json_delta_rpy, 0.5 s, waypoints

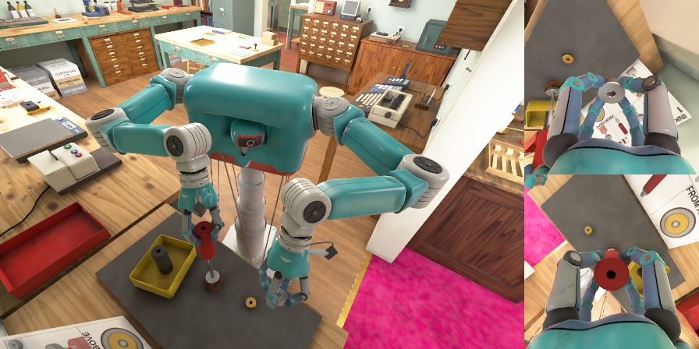R 493 58 1121, 32 22 -92, -12 -95 -27, 35, tips 0 -23 123, 23 0 122, 0 26 123, -25 0 123. L 551 250 1085, 40 -3 -92, 26 96 8, 31, tips 0 23 122, 22 0 123, 0 -22 123, -22 0 123. Base. Camera 763 259 1595, -72 -20 -67, -31 95 5

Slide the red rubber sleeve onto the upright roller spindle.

{"right": {"position": {"x": 0.7, "y": -0.1, "z": -77.2}, "grip": 0.16, "thumb": {"thumb_x": 0.0, "thumb_y": 14.0, "thumb_z": -6.0}, "index": {"index_x": -17.0, "index_y": 1.0, "index_z": -7.1}, "middle": {"middle_x": -3.0, "middle_y": -22.0, "middle_z": -10.0}, "ring": {"ring_x": 22.0, "ring_y": 1.0, "ring_z": -10.0}}, "left": {"position": {"x": -0.2, "y": 0.0, "z": 0.4}, "grip": 0.13, "thumb": {"thumb_x": 0.0, "thumb_y": -9.7, "thumb_z": -4.1}, "index": {"index_x": -19.0, "index_y": -4.0, "index_z": -9.0}, "middle": {"middle_x": 1.0, "middle_y": 20.0, "middle_z": -10.0}, "ring": {"ring_x": 19.0, "ring_y": -4.0, "ring_z": -9.0}}}
